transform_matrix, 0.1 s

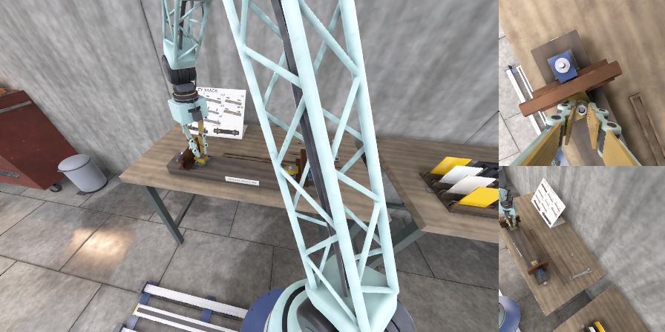R 734 188 133, 0 0 -100, 45 -89 0, 23. Base. Head -20 42. Camera 59 182 597, 70 -25 -66, -34 -94 0
matrix: 0.892 0.452 -0.001 0.734 0.452 -0.892 -0.003 0.188 -0.002 0.002 -1.000 0.133; gripper: 0.023
base: 0.000 0.000 0.000
head: -0.344 0.727

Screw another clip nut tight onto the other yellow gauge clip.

matrix: 0.862 0.507 -0.001 0.734 0.507 -0.862 -0.003 0.188 -0.002 0.002 -1.000 0.134; gripper: 0.033
